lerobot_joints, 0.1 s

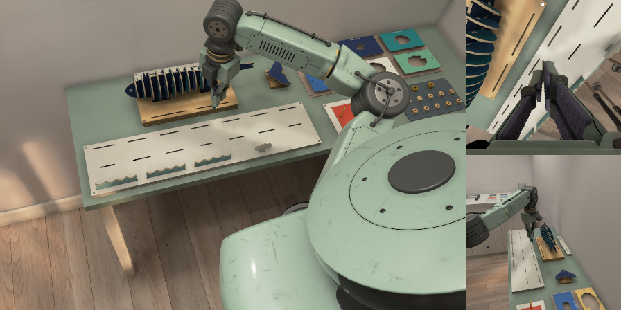R joints 53 106 -78 104 109 -98 -70, 697 11 127, -1 0 -100, -84 -54 1, 2. Torso joints 556. Base. Camera 48 266 971, 47 -24 -85, -31 -94 9
{"j1.pos": 53.0, "j2.pos": 106.3, "j3.pos": -78.2, "j4.pos": 103.5, "j5.pos": 109.0, "j6.pos": -97.6, "j7.pos": -69.6, "grip.pos": 2, "t1.pos": 555.7, "forward.pos": 0.0, "left.pos": 0.0, "turn_left.pos": 0.0}

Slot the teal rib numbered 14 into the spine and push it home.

{"j1.pos": 51.3, "j2.pos": 106.0, "j3.pos": -76.9, "j4.pos": 96.0, "j5.pos": 107.5, "j6.pos": -101.4, "j7.pos": -89.3, "grip.pos": 0, "t1.pos": 555.2, "forward.pos": 0.0, "left.pos": 0.0, "turn_left.pos": 0.0}
